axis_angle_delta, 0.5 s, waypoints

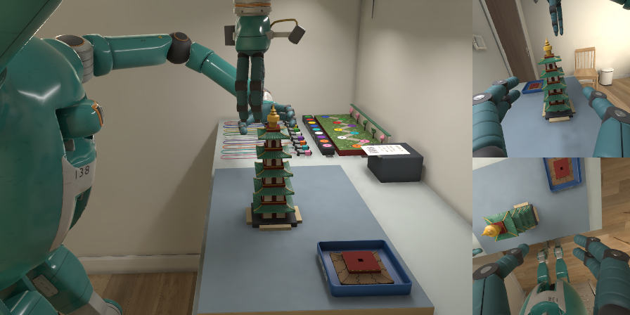R 501 -132 305, 1 0 -100, -21 -98 0, 69, tips 0 -44 145, 12 43 147, -12 42 147. L 547 128 193, -1 -100 -4, -98 1 -21, 100, tips 0 59 146, 12 -58 146, -12 -58 147. Base. Camera 459 -795 464, 1 93 -36, 100 -2 -3

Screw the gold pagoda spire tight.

right position: 0.0 0.0 0.0; gripper: 7.0; thumb: 0.0 0.0 0.0; index: 0.0 0.0 0.0; middle: 0.0 0.1 0.0
left position: 0.1 0.2 0.5; rotation: -0.75 -0.28 -0.60 0.2; gripper: 10.0; thumb: 0.0 0.0 0.0; index: 0.0 0.0 0.0; middle: 0.0 -0.1 0.0
base: 0.0 0.0 0.0
